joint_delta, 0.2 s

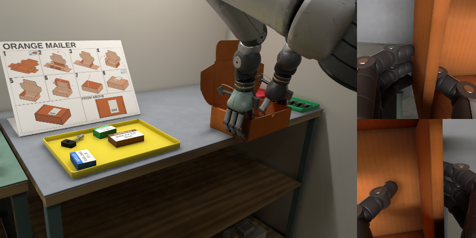R joints 108 25 -123 93 -60 -2 -127, 632 -164 25, 30 -5 -95, 24 -96 13, 50, tips 0 -34 144, 23 34 146, 0 34 146, -23 33 146. L joints 114 18 -125 106 -50 9 -80, 528 47 29, 12 -14 -98, 22 -96 16, 7, tips 0 14 144, 23 -11 145, 0 -11 145, -23 -11 144. Torso joints 681. Base. Camera -157 633 367, 84 -44 -33, -45 -89 5

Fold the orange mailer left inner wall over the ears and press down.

R490487491492498490503509t500491502i500500500m500500500r500500500 L513436496482448492535501t500501500i500500499m500500499r500500500 T499 B500500500
